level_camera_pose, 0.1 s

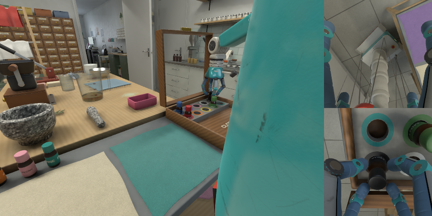R 245 222 679, -1 100 0, -100 -1 9, 38, tips 0 -26 123, 25 0 123, 0 25 123, -25 0 123. L -378 -17 -250, -1 100 -1, -86 0 52, 126, tips 0 73 123, 73 0 123, 0 -73 123, -73 0 123. Base. Head -60 24. Camera 1152, 0 41 91, 100 0 0
R561555420499600500400499509038t500500500i500500500m500500500r500500500 L405496188499600499414500552126t500500500i500500500m500500500r500500500 B500500500 E500500

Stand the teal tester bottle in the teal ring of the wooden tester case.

R561555420499600500400499509042t500498500i503500500m500503500r497500500
